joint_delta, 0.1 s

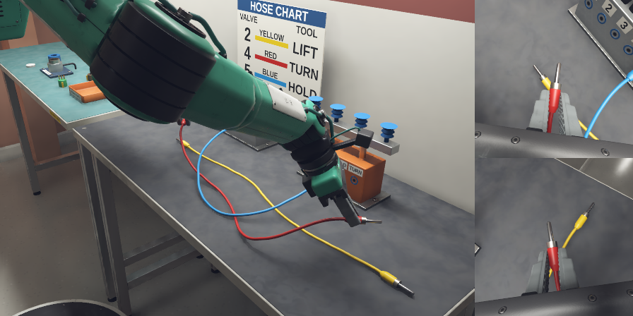R joints 14 72 -46 94 30 -54 -94, 505 -617 96, 36 -39 -85, -72 -69 1, 13. L joints 60 2 -105 86 -140 97 138, 496 -40 99, 36 36 -86, 69 -72 -1, 14. Torso joints 880. Base. Camera -83 -1027 581, 54 70 -47, 79 -61 0

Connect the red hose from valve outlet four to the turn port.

R512497487512501534431487 L519507481508488457434486 B500500500
